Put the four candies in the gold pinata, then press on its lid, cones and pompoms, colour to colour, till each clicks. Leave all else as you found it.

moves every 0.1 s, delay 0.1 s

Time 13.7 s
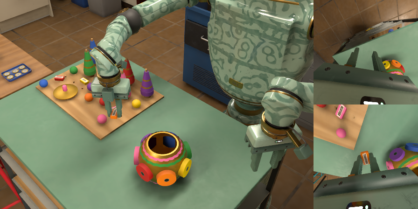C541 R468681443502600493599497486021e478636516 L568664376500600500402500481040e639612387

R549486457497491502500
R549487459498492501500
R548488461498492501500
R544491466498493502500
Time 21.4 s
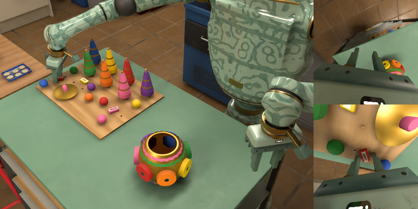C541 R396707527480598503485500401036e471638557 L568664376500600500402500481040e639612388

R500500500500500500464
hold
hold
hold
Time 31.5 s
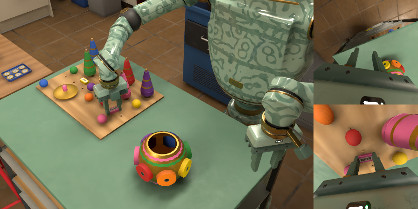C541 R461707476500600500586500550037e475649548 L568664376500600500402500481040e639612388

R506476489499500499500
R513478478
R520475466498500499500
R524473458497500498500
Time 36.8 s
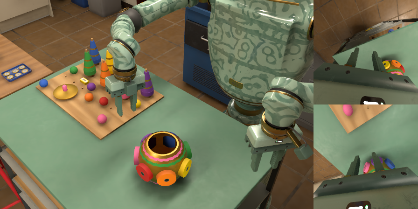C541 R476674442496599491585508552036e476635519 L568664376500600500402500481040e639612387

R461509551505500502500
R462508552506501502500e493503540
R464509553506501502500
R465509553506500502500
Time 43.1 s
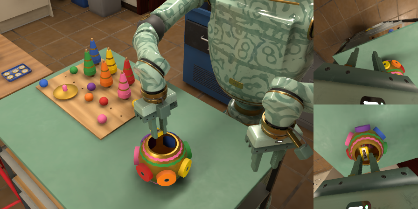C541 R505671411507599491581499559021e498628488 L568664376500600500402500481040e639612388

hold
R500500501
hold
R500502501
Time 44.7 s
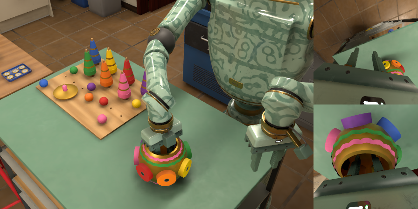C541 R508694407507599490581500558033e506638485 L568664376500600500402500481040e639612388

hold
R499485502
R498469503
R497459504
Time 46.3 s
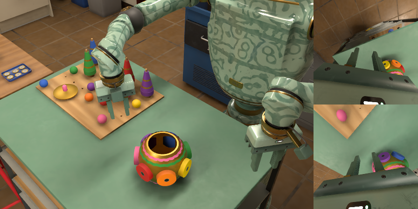C541 R473675436506600497596495527036e479631512 L568664376500600500402500481040e639612388

R454508546504518501500
R455507546503519501500
R456507546501519501500
R457506546500519501500
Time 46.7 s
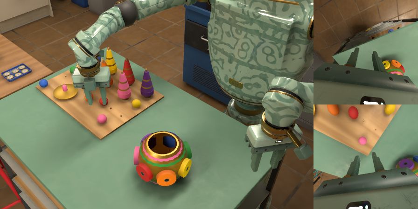C541 R450679458505600501600495496036e472631526 L568664376500600500402500481040e639612388

R457506547500519502500
R458507548500519503500
R459507548499519503500
R459507548497519504500
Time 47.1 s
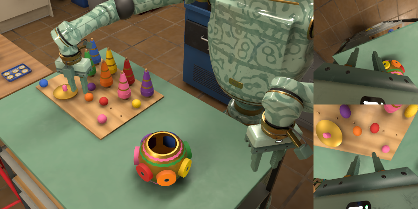C541 R431682479503600499594497467036e470631540 L568664376500600500402500481040e639612388

R460507548496519505500
R466506543496517505500
R473507535496513504500
R484511520498508502500
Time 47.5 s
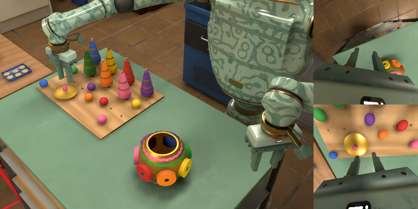C541 R414686499496600494582500442036e469632552 L568664376500600500402500481040e639612387

R493515509499503501500
R499510501
R500503500
hold
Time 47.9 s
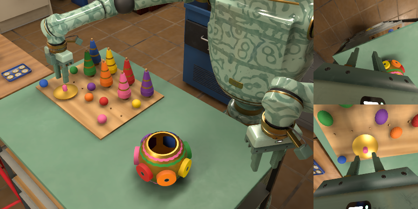C541 R409691504494599492577500437036e470634554 L568664376500600500402500481040e639612387

hold
R501507500
R501515501
R500521501
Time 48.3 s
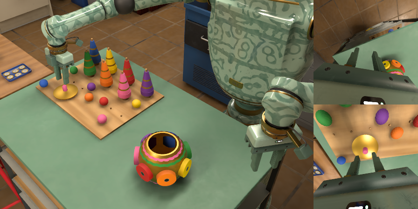C541 R410693504494599492577500437036e470634554 L568664376500600500402500481040e639612387

R500522501
R501519500
R501514500
R500507500
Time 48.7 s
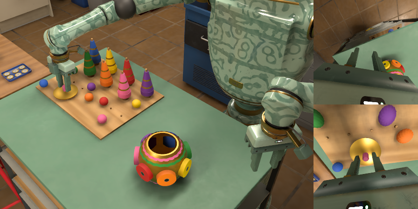C541 R410701504494600492577500437036e471638552 L568664376500600500402500481040e639612387

hold
hold
R500499500500500500464
hold
hold
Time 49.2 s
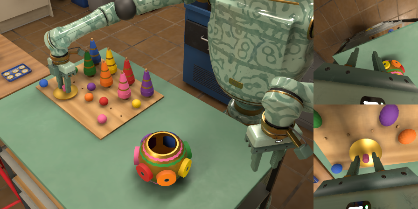C541 R409703504494599492577500437036e471639551 L568664376500600500402500481040e639612388

hold
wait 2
R501488499
R504478496500499500500
R512476486500495499500
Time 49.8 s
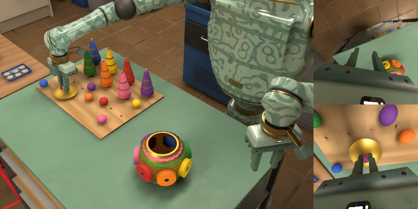C541 R410703504494600492577500437016e471638552 L568664376500600500402500481040e639612388

R522479474501490499500
R531479462501486498500
R536478455500484498500
R539479452500484498500
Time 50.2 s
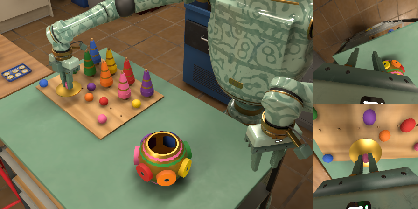C541 R418691493496600492585499448016e470635551 L568664376500600500402500481040e639612387

R541479451500483498500
R542480452500483499500
R542480453499484499500e501492474
R543482454499485499500
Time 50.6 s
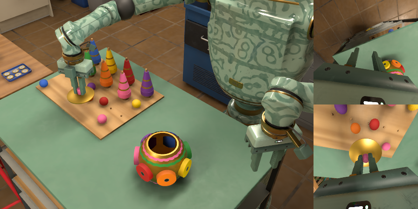C541 R436682472500600492596498470016e470634541 L568664376500600500402500481040e639612388

R544483454499486500500
R545484454499486500500
R547485455499486500500
R547486456499486500500
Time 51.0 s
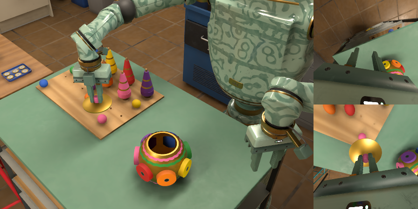C541 R455675452502600491600498492016e472631527 L568664376500600500402500481040e639612387

R548488457499487500500
R549489458499488500500
R549490458499488501500
R550491458499488501500
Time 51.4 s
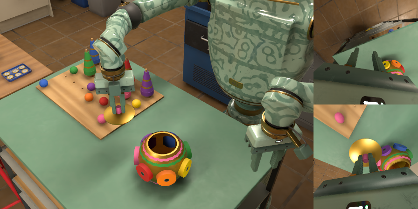C541 R476670434503599491599498512016e479628510 L568664376500600500402500481040e639612387

R551492460499489501500
R548493463499490501500
R544495467500491501500
R531500477500493500500
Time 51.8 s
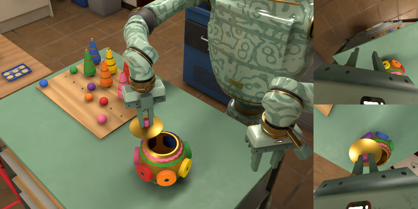C541 R497667416503600491596499529016e491625493 L568664376500600500402500481040e639612387

R517505487499496500500
R507505495
hold
hold
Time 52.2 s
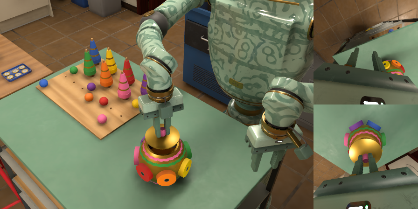C541 R507668409504600491594500535016e500624486 L568664376500600500402500481040e639612387

hold
R500504501499500500500
R500509502498500500500
R500510502
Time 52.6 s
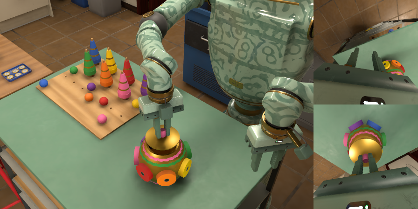C541 R507669409504599490594500535016e499625486 L568664376500600500402500481040e639612388

R499510502
R500509501
R500509500
R501509500
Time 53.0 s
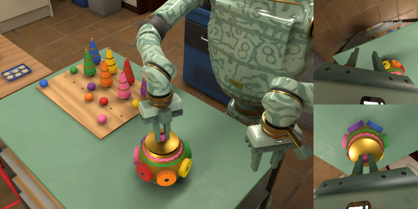C541 R506674409504599489594500535016e498628488 L568664376500600500402500481040e639612387

R501509501
R500511501
R500513501
R500513501
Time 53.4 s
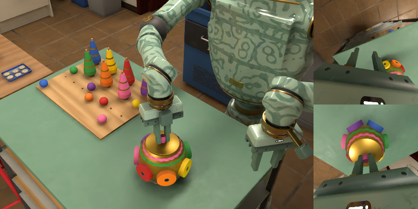C541 R507675409504599489594501535016e499629487 L568664376500600500402500481040e639612388

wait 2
R500504501500500500507
R500496501
R500495501
R500495501
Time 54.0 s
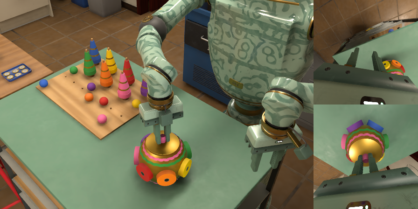C541 R507675409504599489594501535016e499629488 L568664376500600500402500481040e639612387

hold
hold
hold
hold
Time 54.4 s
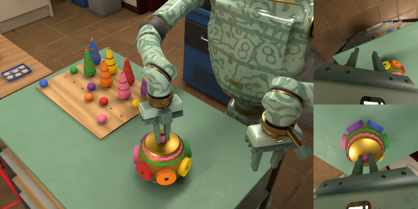C541 R506674409504599489594501535017e498629488 L568664376500600500402500481040e639612387

hold
R501500501
R501503501500500500510
R500502501500500500506
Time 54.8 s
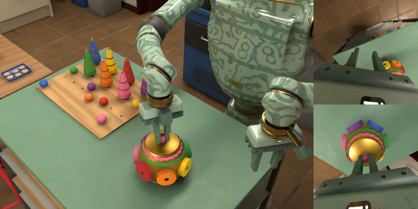C541 R507675409504599489594500535017e498629488 L568664376500600500402500481040e639612387

hold
hold
R500498500500500500517 L498499501
R500487500 L488499506
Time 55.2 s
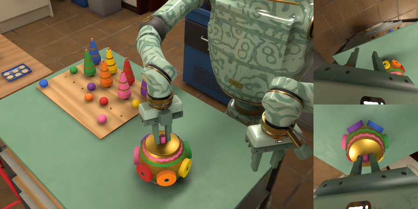C541 R506675409504599489594500535023e498629488 L568664376500600500402500481040e639612387

R500475502 L476499512500501499500
R496475508 L462498519500502499500
R490482517500499501522 L452497524500502499500
R481491532500497501500 L447497527499502500500
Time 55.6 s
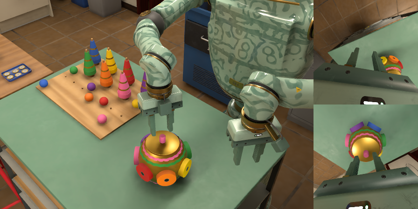C541 R505666412503599489593501536054e497625488 L555664382502600501401502483040e629611387

R474496545500495501500 L446497529
R470500553500495500500 L447497530
R468502556501495500500 L447497531500501501500
R469502557501496500500 L448498531500500502500e449502524
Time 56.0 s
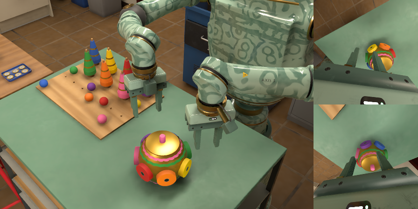C541 R495665428502599488591503541062e482627505 L534663392502600500401502484040e606609393

R470501558e477506555 L449498531e451503528
R471501559502500499500 L455499529500498501500
R471501559503501498500 L463500524500498501500
R471500559503502498500 L477506515
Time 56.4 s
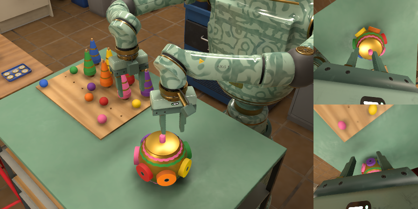C541 R480665456503599489590502543062e471629529 L510662407501600500402501483040e584609405

R473500560503503497500 L490511507500499501500
R474500559503504497500 L497508501
R474500559502504497500
R473501561502505497500
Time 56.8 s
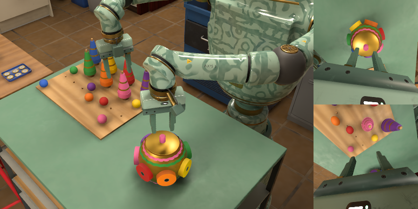C541 R468665481506599492592498539062e468627554 L506665410500600500402500481040e578611410

R474501561501505497500
R475501560501505497500
R475501559500505497500
R474503558499504498500 L501500500
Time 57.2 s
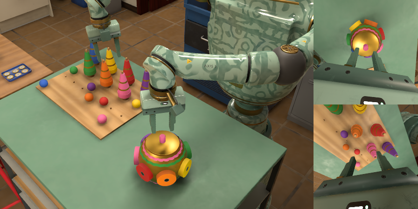C541 R457666507510599492594493532062e473623577 L506665410500600500402500482040e578611410

R474505558498503499500
R474508558497501500500
R473510556495500500500
R472513555493498501500
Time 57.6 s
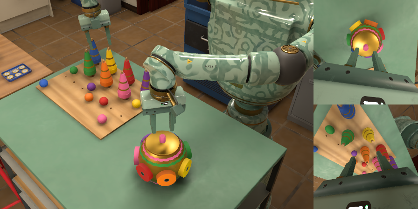C541 R446669529511599488595492529062e482617595 L506665410500600500402500482040e578611410

R473515552493496503500
R476515545494496503500
R482514534495497503500
R490517520497498502500
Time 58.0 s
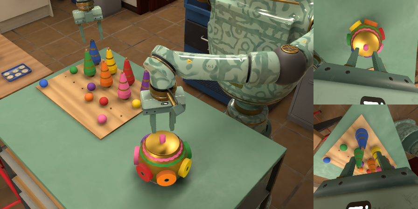C541 R434676553510597478594498534062e489611603 L506665410500600500402500481040e578611410

R497518507
R500512500
hold
hold
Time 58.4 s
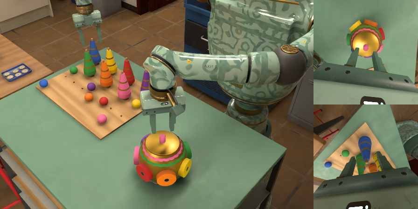C541 R432682556509597476594500535062e489612603 L506665410500600500402500481040e578611410

hold
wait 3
L501499499
hold
hold
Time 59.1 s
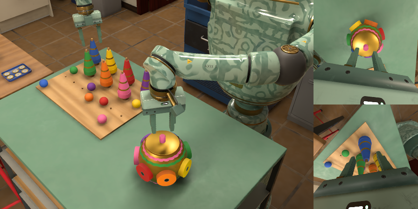C541 R432682556509597476594500535062e489612603 L506665410500600500402500482040e578611410

hold
R501509501500500500497 L500511500500500500496
R501519501 L500522501
R500525501 L500525501
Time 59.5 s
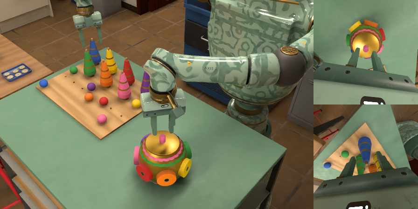C541 R432685556509597476594500535058e489612603 L506669409500600500402500481036e578612410

R500527501500500500497 L500521500500500500464
R501524501 L500512500
R501517500500500501497 L501507500
R500510499
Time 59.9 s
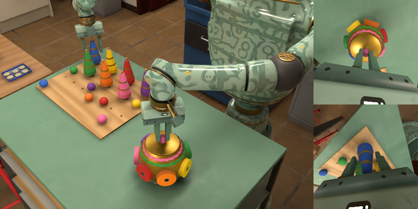C541 R432695557509597476594500535052e487615601 L506674409500600500402500481016e578616410

R499503499500500500497
hold
R500499500500500500497
hold
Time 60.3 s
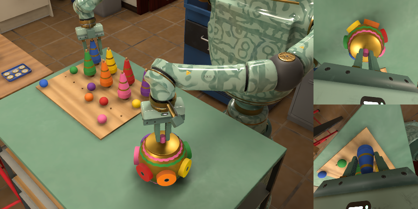C541 R432697556509597476594500535047e487615600 L506674409500600500402500481016e578616410

R500500499500500500497
hold
R499499500500500500497
R500492500
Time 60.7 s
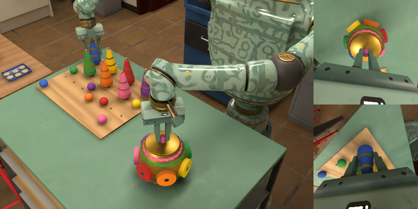C541 R432697556509597476594500535045e487615600 L506674409500600500402500481016e578617410

R500480499500500500497
R501471497500499501500
R502470495499497502500
R507470487496492505500
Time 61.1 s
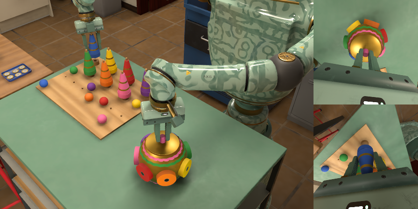C541 R432688556508597475593501536045e488613602 L506674409500600500402500481016e578617410

R514467475493485509500
R520463466491479514500
R523461460490475517500e519489515
R528464456489473518500e517494513
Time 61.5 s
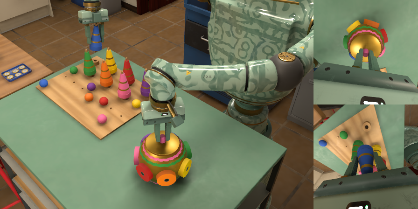C541 R439673545499594466579521557045e494607607 L506674409500600500402500481016e578617410

R533471454490473517500e512498509
R538479453490473515500e507500505
R542488453490473513500e503504503
R545496453491474511500
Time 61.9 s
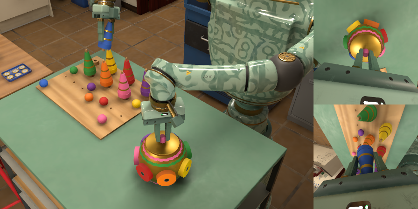C541 R454661526493587451543547577045e500605611 L506674409500600500402500481016e578617410

R546503453491475509500
R543509452492476509500
R539513450494478510500
R535516448495480510500
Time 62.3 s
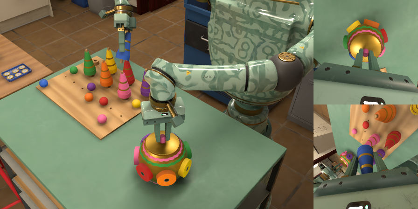C541 R471662508499581441510559580045e496609608 L506674409500600500402500481016e578617410

R532518446496482510500
R528521446496483512500
R526523446496484514500
R527525447495484517500
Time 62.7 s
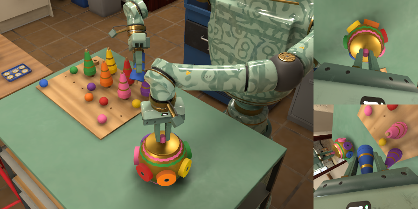C541 R487671483503577436474563574045e481620593 L506674409500600500402500481016e578617410

R529526450492483522500e484537449
R532528456489483529500
R535528461485483535500
R536526468484486538500
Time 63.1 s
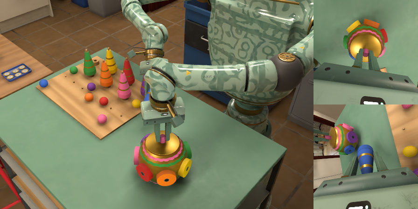C541 R500682463493567426435554554045e474636572 L506674409500600500402500481016e578617410

R535523475483489539500
R533521480484491538500
R530519483487494536500
R522514484491497528500
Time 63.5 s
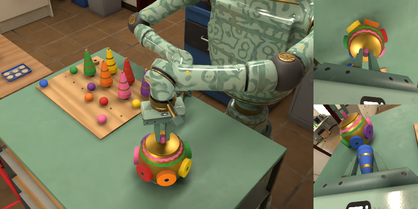C541 R512691453477542412409523535045e482660560 L506674409500600500402500481016e578617410

R511508484495499516500
R503504488498499506500
R500502494
R500501498500500500500
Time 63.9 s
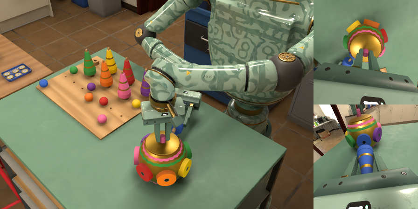C541 R518694447470526408405500531046e489669553 L506674409500600500402500481016e578617410

hold
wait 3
R499501500
hold
hold
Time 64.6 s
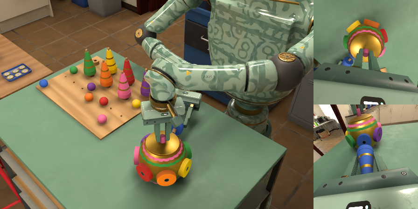C541 R518695446470526408405500531046e489670553 L506674409500600500402500481016e578617410

hold
R498496492
R496493485499501500500
R496495484 L500509500
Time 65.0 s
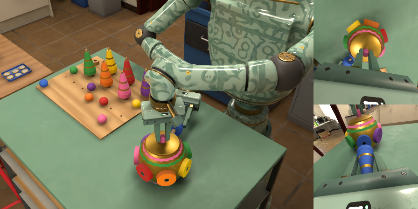C541 R518694444470526408405500531046e489670552 L506674409500600500402500481016e578617410

R495498486 L501511500
R495500487
R496500488
R496500489
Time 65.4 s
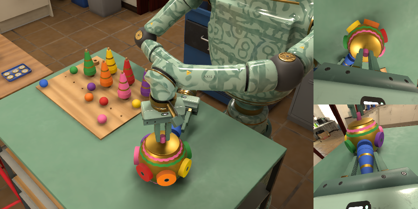C541 R516693439469525408405500532046e489670547 L506674409500600500402499481016e578617410

R496500490
R496500490e497496491 L501511502
R496500490 L501511503
R496500489
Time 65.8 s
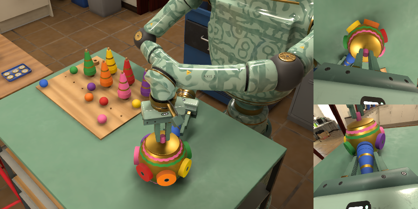C541 R515693435469526408405500532046e489669544 L506674409499600499402499481016e578617410

R495500487 L501511504
hold
hold
hold
R497500495 L501509503
